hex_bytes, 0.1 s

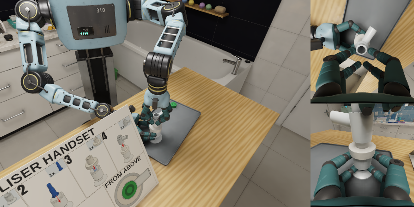R 31 604 501, 94 19 -29, -30 0 -95, 35, tips 18 -25 131, 19 26 130, -19 17 129, -19 -16 129. L 31 503 479, 2 100 0, 98 -2 -18, 25, tips 18 20 130, 19 -21 131, -19 -9 128, -19 9 128. Base. Camera 641, 4 67 74, 100 -6 0

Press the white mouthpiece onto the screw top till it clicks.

800800800800800800D3980080080080080080080080080080080080080080080080080080097D8007ED8038008008008007F180680080F806800800800
